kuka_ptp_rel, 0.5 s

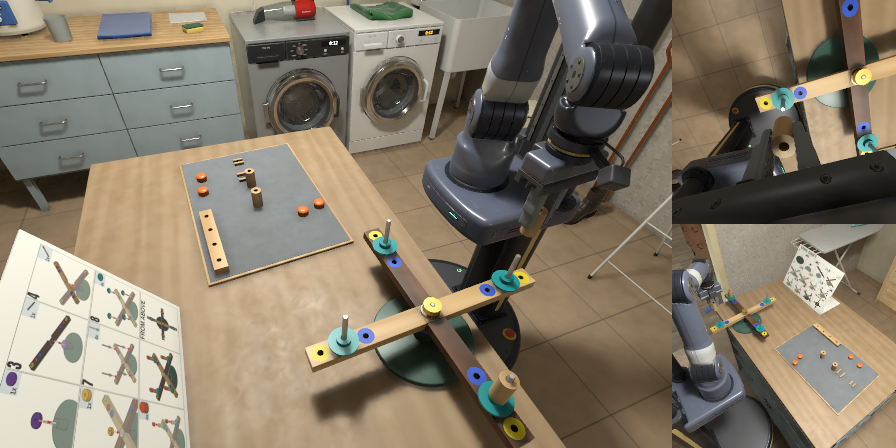R joints -62 15 94 0 72 -32, 238 329 249, 0 -1 -100, 100 5 0, 23. Torso joints 533. Base. Camera 696 637 636, -26 -69 -67, -94 34 2

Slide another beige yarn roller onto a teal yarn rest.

PTP_REL {A1 -0.67, A2 0.59, A3 0.32, A4 -0.23, A5 -0.80, A6 0.51}
GRIP(0.0)
